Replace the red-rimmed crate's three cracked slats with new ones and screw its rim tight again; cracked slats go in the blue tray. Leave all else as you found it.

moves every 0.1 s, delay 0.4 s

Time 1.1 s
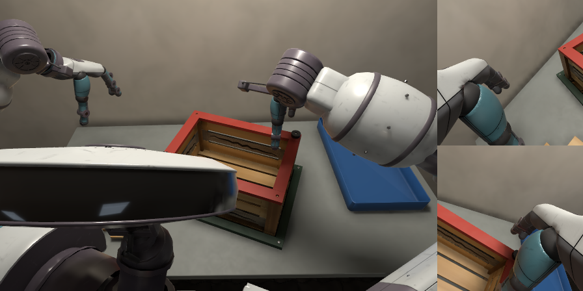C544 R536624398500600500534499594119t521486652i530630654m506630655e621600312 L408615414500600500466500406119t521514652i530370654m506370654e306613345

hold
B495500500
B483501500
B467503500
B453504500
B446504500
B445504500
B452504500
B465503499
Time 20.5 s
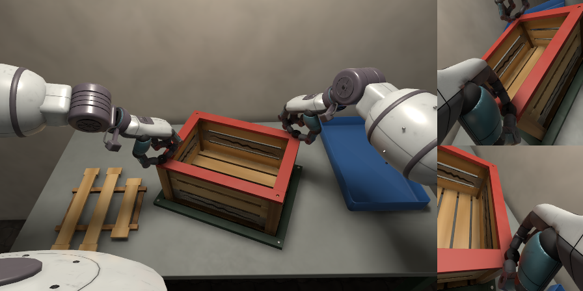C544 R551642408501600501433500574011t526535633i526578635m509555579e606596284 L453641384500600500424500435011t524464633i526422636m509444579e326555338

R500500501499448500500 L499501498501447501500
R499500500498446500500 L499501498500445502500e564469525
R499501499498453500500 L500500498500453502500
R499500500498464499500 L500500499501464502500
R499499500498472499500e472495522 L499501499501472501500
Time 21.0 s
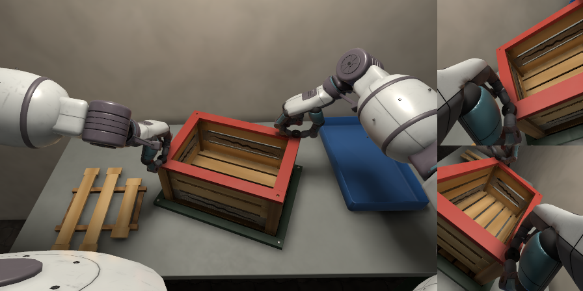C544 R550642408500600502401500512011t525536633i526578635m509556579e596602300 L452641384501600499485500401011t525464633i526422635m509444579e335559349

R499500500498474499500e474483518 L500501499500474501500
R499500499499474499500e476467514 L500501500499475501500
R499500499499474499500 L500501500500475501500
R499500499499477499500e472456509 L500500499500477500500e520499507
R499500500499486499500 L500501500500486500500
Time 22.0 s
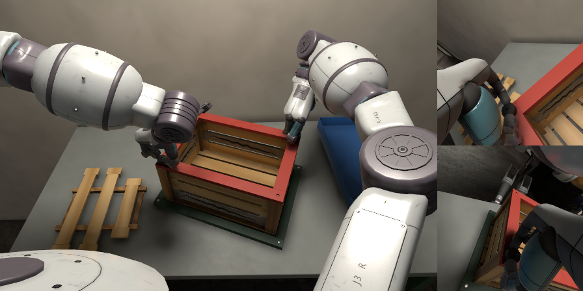C544 R549642408499600500449500414011t524536633i526578635m509556578e567585324 L452641383500600501585500448011t525464633i526422635m509444579e371546360

R501498500500502500500t500501500i500498500e499495500 L500499500500502500500t500499499i501502499
R501498500500511500500t500499500i500501500 L500499501500511500500t500501500i500499500
R500498501500523500500 L499499501500524500500
R501499501500539500500t500499499e528498479 L499499501500539500500t500501500e462510491
R501499501500550500500t500499499i500501499 L499499501500550499500t500501500i500499500
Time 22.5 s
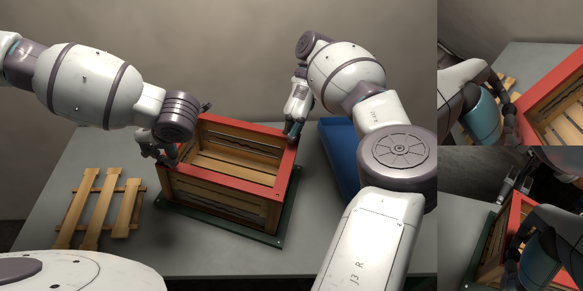C544 R549642407500600500449500414011t524536633i526578635m509556578e567585325 L452641383500600501585500448011t525464633i526422635m509444579e372546360

R502499500500556500500t500496500i499502499 L499499501500556499500t500504500i500497500
R501498501501556501500t500495500i499506499m500499504 L499499501500557499500t499507501i499492499m500501504e430533479
R502498501501553501500t501497501i499507500m500498509 L500499501500554499500t499505500i499494499m500500507e436533477
R502499500501550502500i500504501m500498509 L500499501500550498500t499501500m500500507
R502499499501546502500m500499509 L501498501500546498500t500498500m500500507
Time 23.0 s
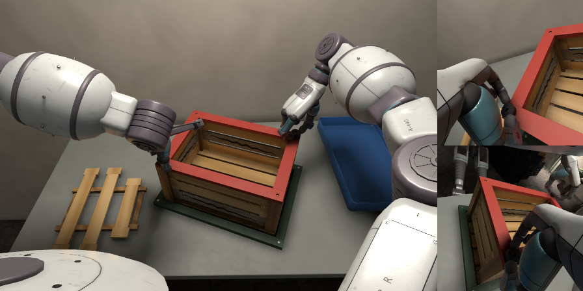C544 R550642408501600499409501458014t523534632i526581635m509556578e577583317 L452641383499600500540500408014t525466633i526420636m509444579e358549357

R502499499502542501500i500499500m500500506 L500500501500542498500t500498500m500501506
R501499500502540501500e512473466 L501500502500540498500m500501506
R500499499501538501500 L500500502500538498500
R500499499501536500500m500500501e494459478 L500499502500536498500e487523496
R500500499501535500500 L501499501499535499500
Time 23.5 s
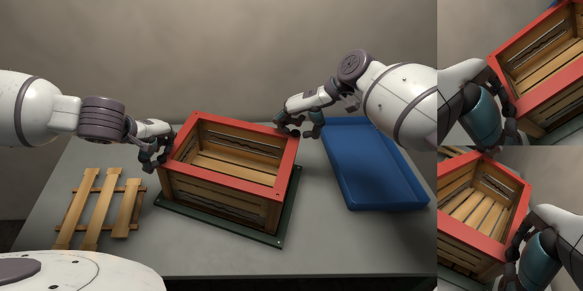C544 R551641408501600499411501545019t524530633i526587636m509554590e595577294 L452640384498600500453499412021t524470633i525414635m509445588e329564347

R500499499501532500500 L501499501499533499500
R500500499500528500500e479462494 L502499502500528499500
R501500499500525499500e489481496 L501500501499525499500
R501501499500523499500e498494496 L501500500499524499500
R501500499500523499500e500498498 L502501500499523500500
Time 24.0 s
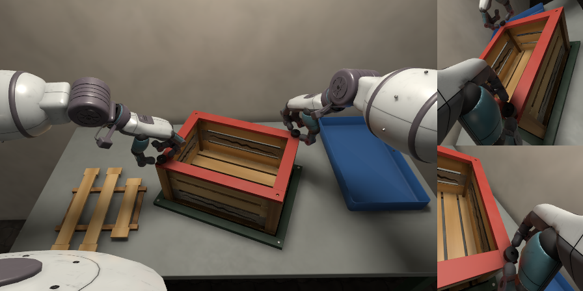C544 R551641408500600499457500590019t524530633i525587635m508554593e594559281 L453640384499600501409499460020t524470633i525414635m509446593e320575344

R500499499500526500500e497497501 L502500501500525500500
R499500499500529500500e494496505 L501500500500529500500
R499500500500531499500e494499509 L500500500499532500500
R499500500500534499500e496506514 L501500500499534500500
R500501499500542499500e497518523 L502501500499541501500
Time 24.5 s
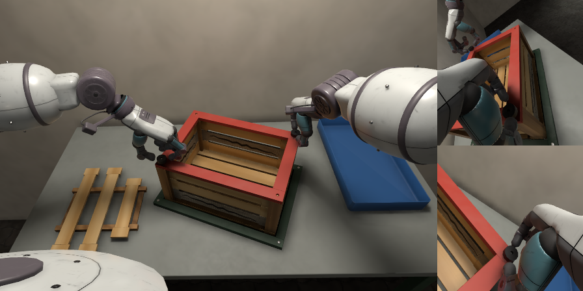C544 R552641407500600499495501600019t524531633i525587635m508554593e589550279 L453640384500600501400500500020t524470633i525414635m509446593e322580348

R500501499500549499500e496529533 L502501500500550501500
R500501499499554499500e488529541 L502501499500555501500
R499501499498556499500 L501501499500556501500
R497500499498556499500 L500500498500557502500
R496499499498556498500e456501544 L499500498500557502500
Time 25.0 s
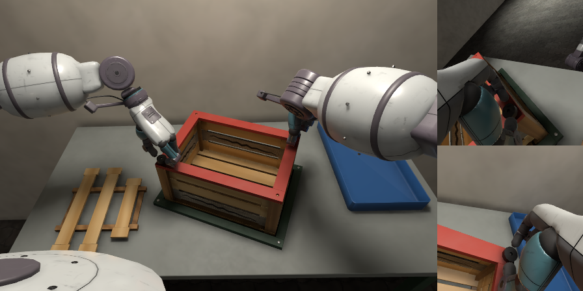C544 R551641407499600501561500579019t524531633i525587635m508554593e588552285 L454640383500600501423500564020t524470633i525414635m509446593e332583358

R497501499498557499500e456504542 L500500498500557502500
R497501499498555499500 L500500499500555502500
R497501499498545500500 L500500499501545502500e531488508
R497501500498533500500 L500500499501533502500e522479501
R498500499498518500500 L499499499501518502500
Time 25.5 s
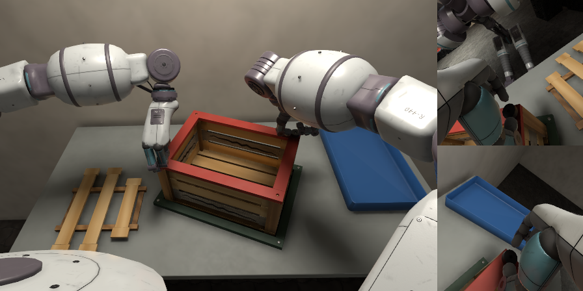C544 R551640406499600502600501492020t524530633i525586635m508554593e576560306 L454640383502600500514500599020t524470633i525414635m509446593e356582372

R499500499 L499499500501507501500
L499500500
hold
Rt500502500i500498500 Lt500499500i500501500
R500501500t500505500i501495500 Lt500496500i501504500
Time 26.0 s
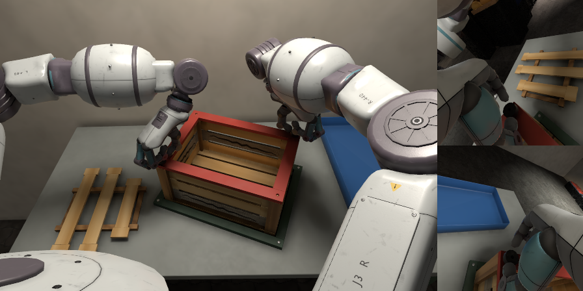C544 R550641406500600501577500437019t524530633i525586635m508554593e564565319 L454640382500600499568500574020t524470633i525414635m509446593e370577375

L500501500
R500502500t500499500i501495500 L500502500t500496500i501504501
Ri500495500 L500502500i500504501
R501503499i500495500 L500502500501500500500i500504500
Ri500495500 Lt500504500i500505500
R500502499i501495500 L500502500t500502500i500501500
